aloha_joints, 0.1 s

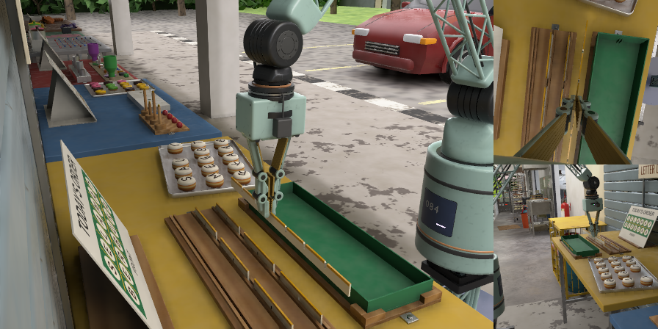R joints -9 34 103 -1 42 100, 784 117 91, 3 -1 -100, -100 0 -3, 1. Torso joints 24. Camera 1198 912 532, -39 -85 -36, -91 42 -1
[-0.160, 0.589, 1.792, -0.018, 0.737, 1.747, 0.01, 0.024]

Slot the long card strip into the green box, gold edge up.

[-0.174, 0.537, 1.902, -0.025, 0.705, 1.767, 0.00, 0.024]
